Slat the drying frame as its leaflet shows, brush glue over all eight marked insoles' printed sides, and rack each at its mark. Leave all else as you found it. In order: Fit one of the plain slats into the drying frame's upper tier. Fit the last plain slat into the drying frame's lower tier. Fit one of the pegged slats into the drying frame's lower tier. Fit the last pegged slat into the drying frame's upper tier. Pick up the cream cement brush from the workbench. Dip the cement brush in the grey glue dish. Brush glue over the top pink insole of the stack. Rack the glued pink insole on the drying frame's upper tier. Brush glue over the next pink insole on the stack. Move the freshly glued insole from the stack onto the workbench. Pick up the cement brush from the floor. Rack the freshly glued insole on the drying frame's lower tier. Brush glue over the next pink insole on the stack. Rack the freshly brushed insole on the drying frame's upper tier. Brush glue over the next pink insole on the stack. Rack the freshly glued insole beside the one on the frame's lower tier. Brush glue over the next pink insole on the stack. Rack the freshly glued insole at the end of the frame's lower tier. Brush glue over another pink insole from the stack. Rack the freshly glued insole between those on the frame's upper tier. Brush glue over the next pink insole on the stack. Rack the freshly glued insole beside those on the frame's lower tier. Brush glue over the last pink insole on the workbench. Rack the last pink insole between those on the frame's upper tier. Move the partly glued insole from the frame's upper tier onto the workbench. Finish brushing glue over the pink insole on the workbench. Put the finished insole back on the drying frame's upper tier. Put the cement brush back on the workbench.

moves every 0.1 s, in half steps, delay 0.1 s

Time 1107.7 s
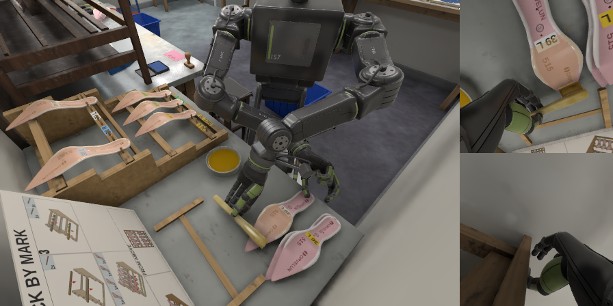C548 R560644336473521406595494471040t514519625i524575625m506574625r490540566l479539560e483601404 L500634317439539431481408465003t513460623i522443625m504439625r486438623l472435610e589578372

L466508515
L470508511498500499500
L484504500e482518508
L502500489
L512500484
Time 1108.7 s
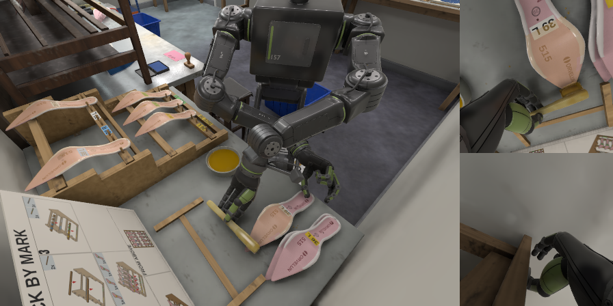C548 R560644335473521406596494471040t514519624i524575625m506574625r490540566l479539560e483601404 L496636315439539431479408466004t513460623i522443625m504439625r486438623l472435610e583581374

L495498506
Rt509500500 L489498512e493510505
Rt509501501 L486500517498500499500e493514508
L488500514e492514506
L496500505e495510503
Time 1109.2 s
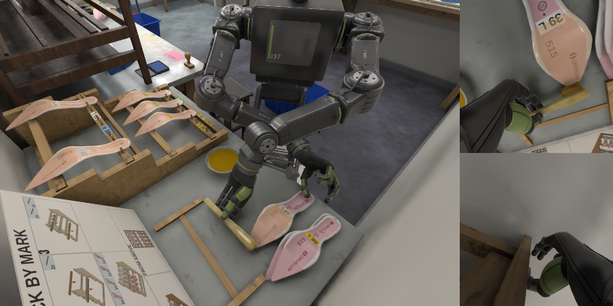C548 R560644336473521406596494471040t514519624i524575625m506574625r490540566l479539560e483601404 L493636317439539431479408467003t513460623i522443625m504439625r486438623l472435610e581583375

L505498491e499504502
L509500487e502504501
L509496487e504498501
L506474490
Rt509500500 L505452494500500503500
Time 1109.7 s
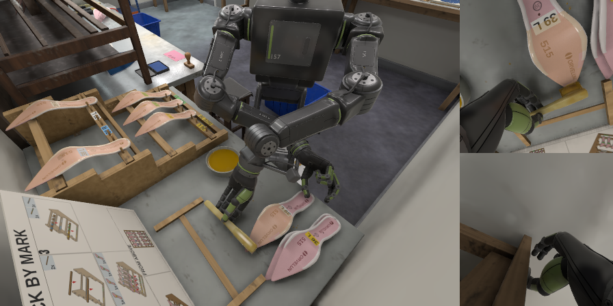C548 R560644336473521406596494471040t514519624i524575625m506574625r490540566l479539560e483601404 L495634314440539431479408466004t514459623i522443626m504439625r486440623l472435610e581582375

L510448501499494504500
L518458507498484509500
L523462510497474513500
L529466512498470514500
L529472512497468516500
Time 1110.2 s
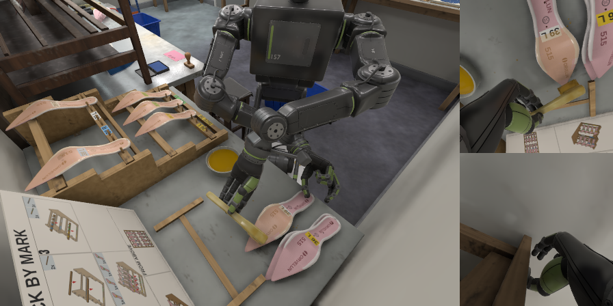C548 R560644336473522406596494471040t514519624i524575625m506574625r490540566l479539560e483601404 L500623316449532421494406466004t514459623i522442626m504439625r486441622l472435610e590576372

L528480511497466516500
L526486512497466516500
L525490511497466516500
L526494510497466516500
L525494511497468516500
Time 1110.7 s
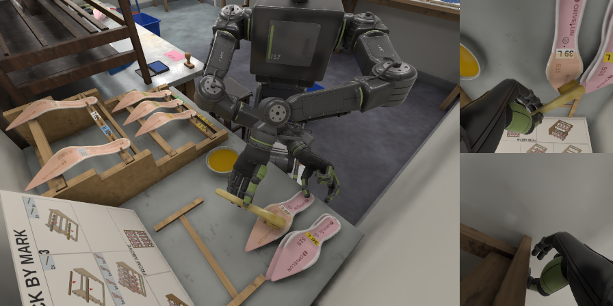C548 R560644336473522406596494471040t514519624i524575625m506574625r490540566l479539560e483601404 L508619318472523407519406471004t514459623i522442626m504439625r486441622l472435610e595575371

L525494511497468516500
L526492510497466516500
Rt510500500 L525492508497466516500
L523492510496466517500e500496500
L523492510496468517500
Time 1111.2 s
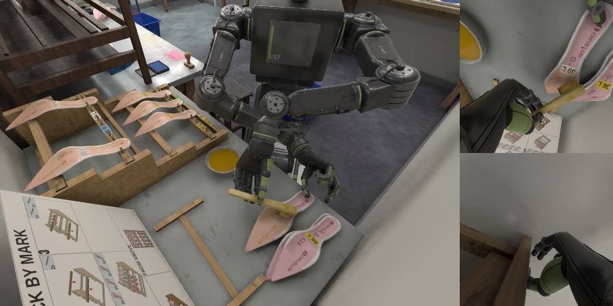C548 R560644336473522406596494471040t514519624i524575625m506574625r490540566l479539560e483601404 L516617320498517402541410483004t514459623i522442626m504439625r486441622l472435610e597575371

L525492508497468516500
L525494508497466516500
L525492508495466514500
L525490508497468516500
L523492507497468516500
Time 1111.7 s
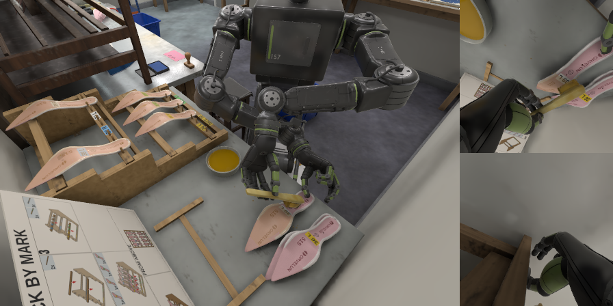C548 R560644336473521406596494471040t514519624i524575625m506574625r490540566l479539560e483601404 L523615322526516405557418501004t514459623i522442626m504439625r486441622l472435610e597577371

L526494507497466516500
L525496508497466516500
Rt510501501 L527502508495468514500
L527508508495470514500
L523512507498474511500
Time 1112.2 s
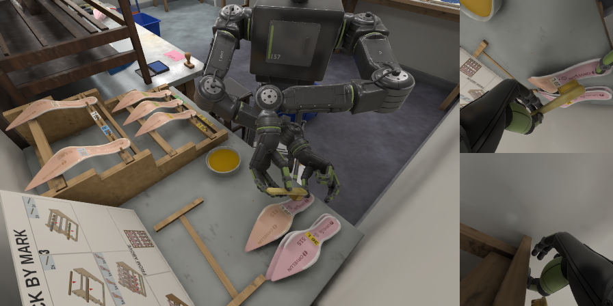C548 R560644336473521406596494471040t514519625i524575625m506574625r490540566l479539560e483601404 L532616324551519416565428523004t514459623i522442626m504439625r486441622l472435610e596580371

L517510504498482509500
L509506502499490504500
hold
hold
hold
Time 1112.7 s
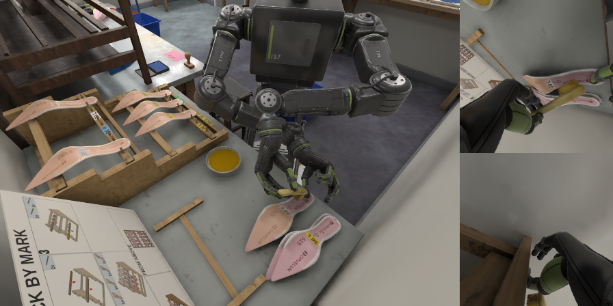C548 R560644336473521406595494471040t514520625i524575625m506574625r490540566l479539560e483601404 L534617325557521421566431529004t514459623i522442626m504439625r486441622l472435610e596582371

Rt510501499
hold
hold
hold
Rt510501500
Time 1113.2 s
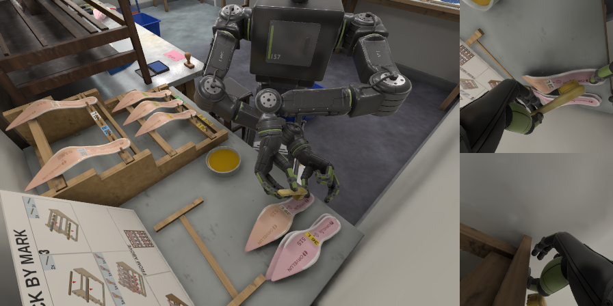C548 R560644335473521406595494471040t514519624i524575625m506574625r490540566l479539560e483601404 L534617325557521420566431529004t514459623i522442626m504439625r486441622l472435610e596582371

hold
hold
hold
hold
hold
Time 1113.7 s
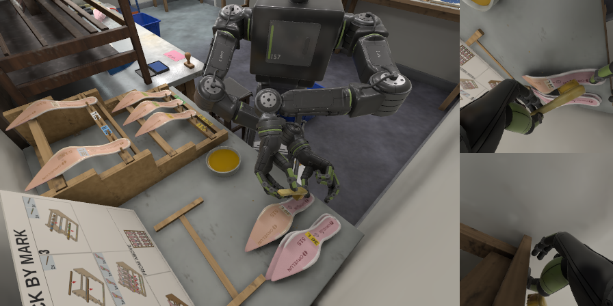C548 R560644335473521406595494471040t514519624i524575625m506574625r490540566l479539560e483601404 L534617325557521420566431529004t514459623i522442626m504439625r486441622l472435610e596582371

hold
hold
hold
hold
hold
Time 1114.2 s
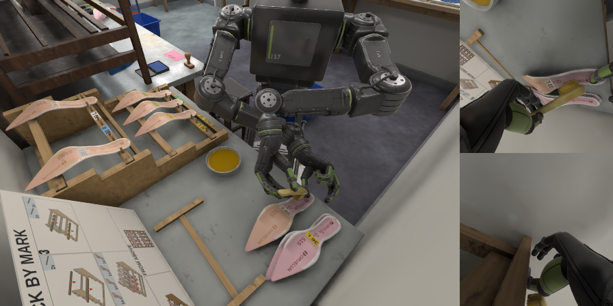C548 R560644335473521406595494471040t514519624i524575625m506574625r490540566l479539560e483601404 L534617325557521420566431529004t514459623i522442626m504439625r486441622l472435610e596582371

hold
hold
Rt510500501
hold
hold
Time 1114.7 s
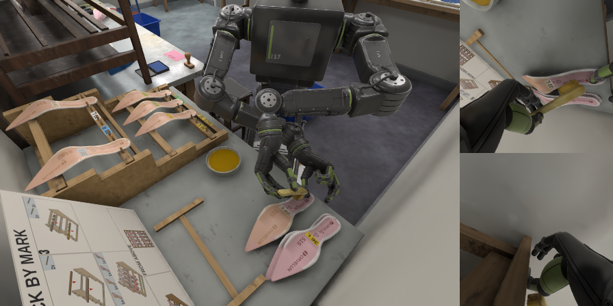C548 R560644336473521406596494471040t514519625i524575625m506574625r490540566l479539560e483601404 L534617325557521420566431529004t514459623i522442626m504439625r486441622l472435610e596582371

hold
hold
Rt510501500
hold
hold
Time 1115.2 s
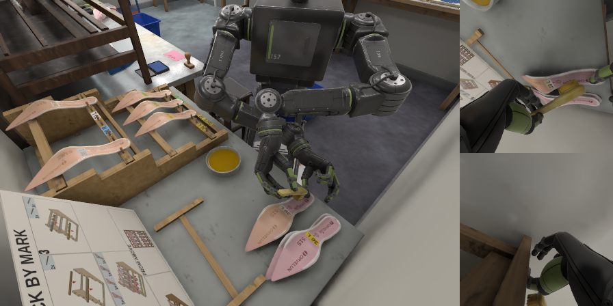C548 R560644336473521406596494471040t514519625i524575625m506574625r490540566l479539560e483601404 L534617325557521420566431529004t514459623i522442626m504439625r486441622l472435610e596582371

hold
hold
hold
hold
Rt510500499 L499508502496498499500
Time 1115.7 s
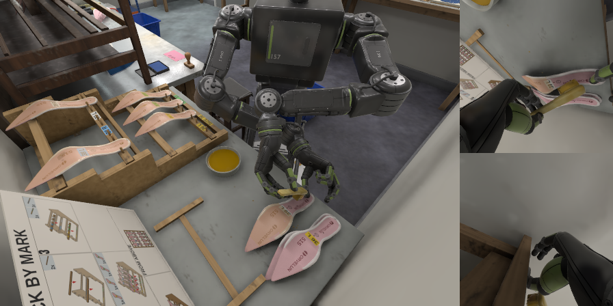C548 R560644336473521406595494471040t514520625i524575625m506574625r490540566l479539560e483601404 L534617325557521420566431529004t514459623i522442626m504439625r486441622l472435610e596582371

L496518502493496499500
L490522496e483506504
L482520490
L469504478499500502500
L454488471
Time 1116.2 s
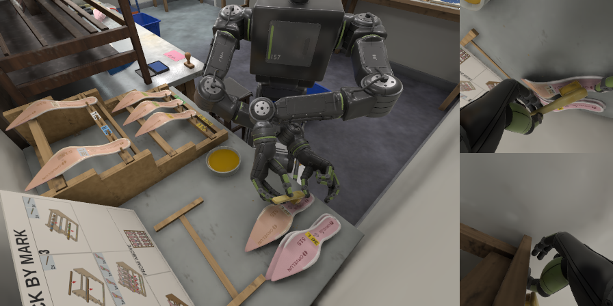C548 R560644335473521406595494471041t514519624i524575625m506574625r490540566l479539560e483601404 L530622322559518421565431533003t513459623i522443625m504439625r486438623l472435610e590584373

L448474465
L452472466
Rt510501501 L472482481
L491494495
hold
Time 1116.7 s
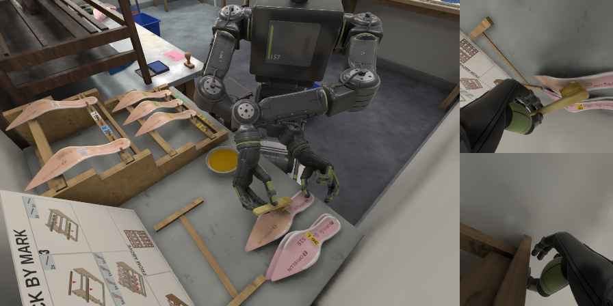C548 R560644336473521406596494471040t514520624i524575625m506574625r490540566l479539560e483601404 L520617315559518421565431533003t513459623i522443625m504439625r486438623l472435610e579581376

hold
hold
hold
hold
L522504517
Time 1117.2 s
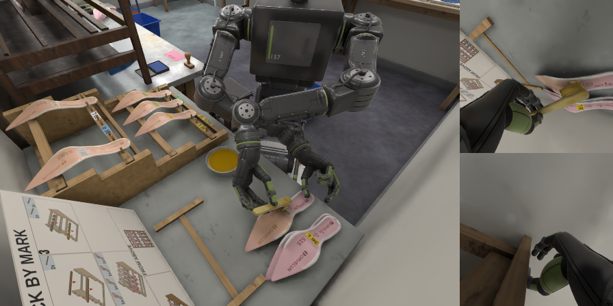C548 R560644336473521406596494471040t514520625i524575625m506574625r490540566l479539560e483601404 L520617315558518421565432533003t513459623i522443625m504439625r486438623l472435610e579581376

L543512532
L555518537
L548518534
L509506508
L467490480
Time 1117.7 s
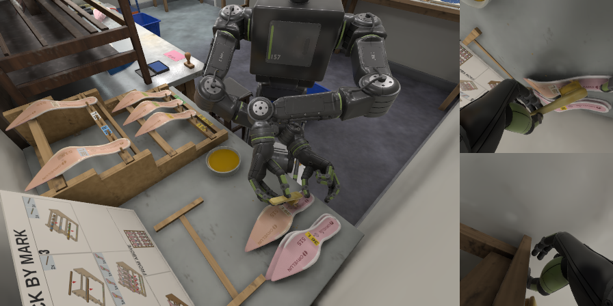C548 R560644336473521406595494471041t514519625i524575625m506574625r490540566l479539560e483601404 L530621322558518421566432533004t514459623i522443626m504439625r486439623l472435610e590584372

L448478465
L454476468
L493490496
L533508526
L553520536
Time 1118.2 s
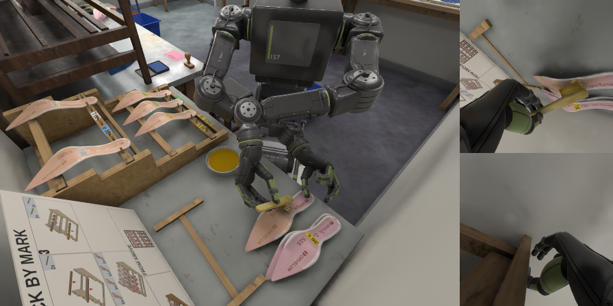C548 R560644336473521406596494471039t514520625i524575625m506574625r490540566l479539560e483601404 L525619319558518421565432533003t514459623i522443626m504439625r486439623l472435610e585583374

L549520532
Rt510500499 L510506506
L469490478
L448478465
Rt510501500 L451472468
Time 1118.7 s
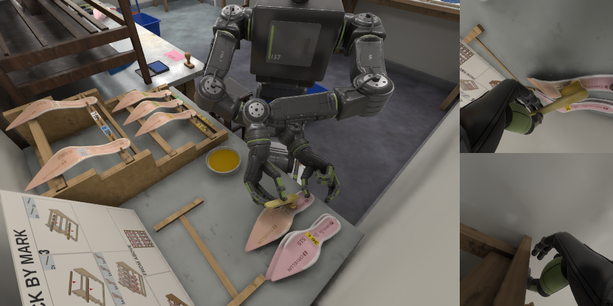C548 R560644335473521406595494471040t514519624i524575625m506574625r490540566l479539560e483601404 L524619318559518421565432533003t513459623i522443625m504439625r486438623l472435610e584583374

L479468487
L510472506e511480494
L539492516
L559512517
L568524519
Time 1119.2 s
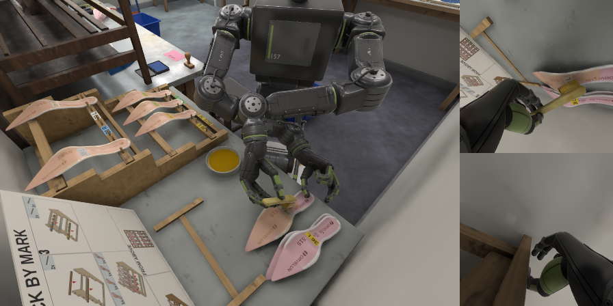C548 R560644335473521406595494471040t514519624i524575625m506574625r490540566l479539560e483601404 L528616319558518421565432533004t514459623i522442626m504439625r486440622l472435610e589581373

L562524517
L532526506
Rt510500501 L497522492
Rt510501501 L466504478
L453486469
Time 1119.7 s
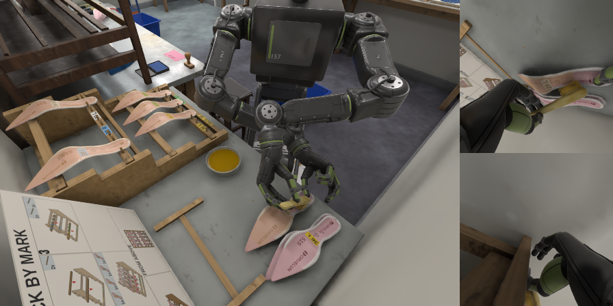C548 R560644336473521406596494471041t514519625i524575625m506574625r490540566l479539560e483601404 L533621318558518421565432533003t514459623i522443626m504439625r486439623l472435610e593584372

L448476465
L455476469
L493490496
L531506525
Rt510500500 L553518536
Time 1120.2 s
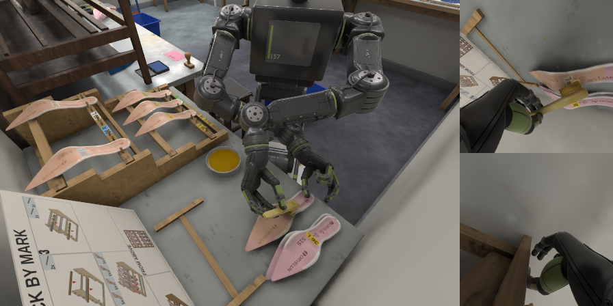C548 R560644336473521406596494471039t514520625i524575625m506574625r490540566l479539560e483601404 L528618315558518421565432533003t514459623i522443626m504439625r486439623l472435610e587582373

L549520532
L510508506
L467492480
L447478467
Rt510501499 L450474467
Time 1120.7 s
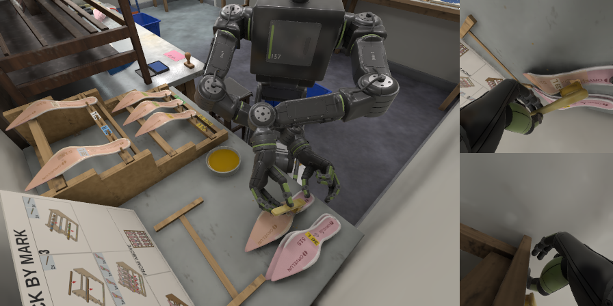C548 R560644336473521406596494471040t514519625i524575625m506574625r490540566l479539560e483601404 L527619314559518421565431533003t514459623i522443626m504439625r486438623l472435610e586583373

L472482481
L492492493
hold
hold
hold
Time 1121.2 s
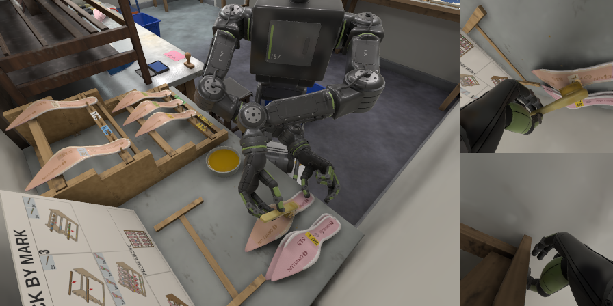C548 R560644335473521406595494471040t514519624i524575625m506574625r490540566l479539560e483601404 L524617311559518421565432533003t514459623i522443626m504439625r486438623l472435610e582582375

L521506518e529498491
L543514532e554502484
Rt510500501 L556522539e560512483
L549520532e547510488
L509506508
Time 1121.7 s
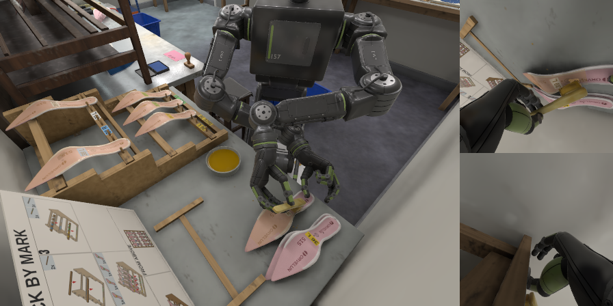C548 R560644336473521406596494471041t514519624i524575625m506574625r490540566l479539560e483601404 L533621318558518421566432532004t514459623i522443626m504439625r486439623l472435610e593583372

L467490480
L448478465
L451472468
Rt510501500 L478470486
L505468504
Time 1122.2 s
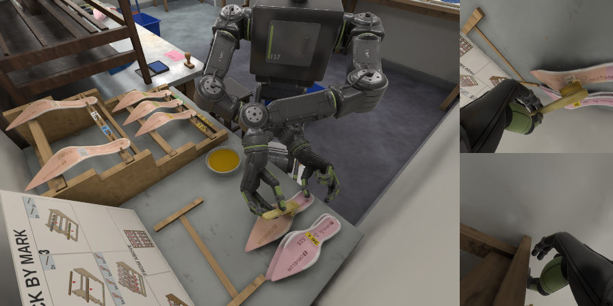C548 R560644336473521406596494471040t514520624i524575625m506574625r490540566l479539560e483601404 L524616312559518421565431533004t514459623i522443626m504439625r486439623l472435610e583581374

L512470508
L507472504
L502458501501502498500
L499440502501504496500
L497430503505512488500
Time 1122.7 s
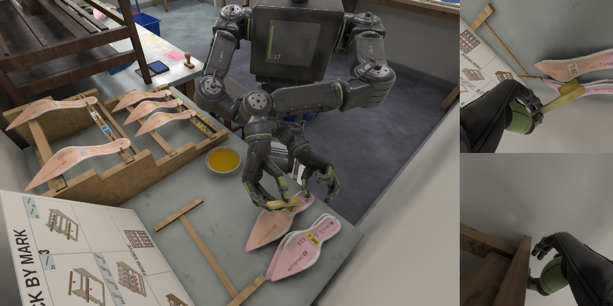C548 R560644336473521406596494471040t514520624i524575625m506574625r490540566l479539560e483601404 L525605313558517420565431531004t514459623i522442626m504439625r486440622l472435610e585575373

L496430505510522479500
L496438505511524475500
Rt509500500 L499448504511524475500
L497454503513524476500
L497456503513524476500
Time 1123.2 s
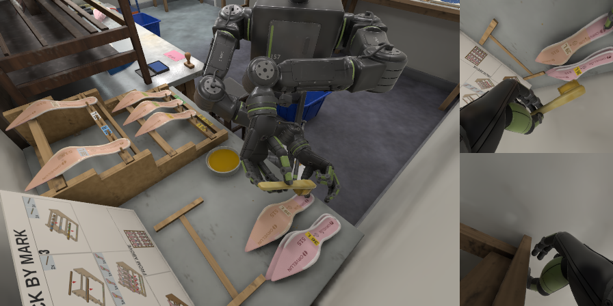C548 R560644336473521406596494471040t514519624i524575625m506574625r490540566l479539560e483601404 L524590313543515411552415511004t515459623i522442626m504439625r486440622l472435610e586565374

L496456505511524475500
L499454504511524475500
L497454503511526475500
L497456503511526475500
L496456505511524475500
